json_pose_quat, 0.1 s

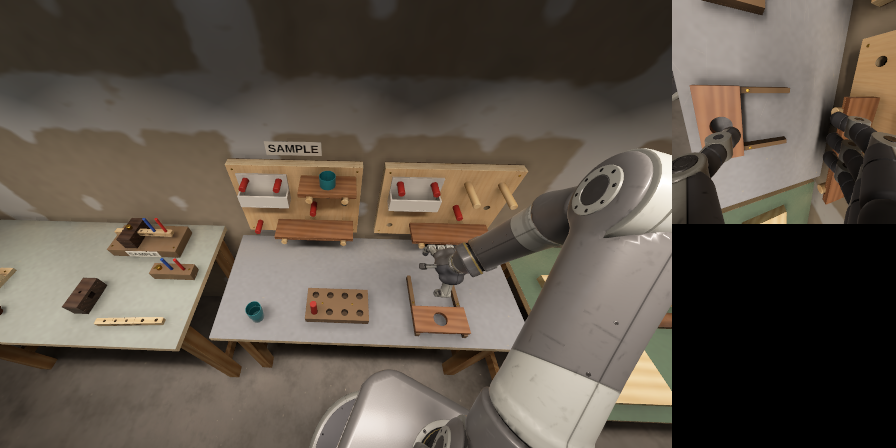R 581 94 230, 33 16 -93, 84 41 36, 117, tips 0 -71 176, 30 69 178, 0 69 178, -30 69 178. Base. Head 28 50. Camera 8 193 1045, 57 30 -77, 47 -88 0
{"arm": {"position": [0.581, 0.094, 0.230], "rotation": [0.097, 0.521, 0.833, 0.158], "gripper": 0.117, "thumb": [0.000, -0.071, 0.176], "index": [0.030, 0.069, 0.178], "middle": [0.000, 0.069, 0.178], "ring": [-0.030, 0.069, 0.178]}, "base": [0.000, 0.000, 0.000], "head": [0.488, 0.874]}

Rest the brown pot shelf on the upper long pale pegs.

{"arm": {"position": [0.560, 0.065, 0.189], "rotation": [0.070, 0.527, 0.839, 0.116], "gripper": 0.118, "thumb": [0.000, -0.072, 0.176], "index": [0.030, 0.070, 0.178], "middle": [0.000, 0.070, 0.178], "ring": [-0.030, 0.070, 0.178]}}
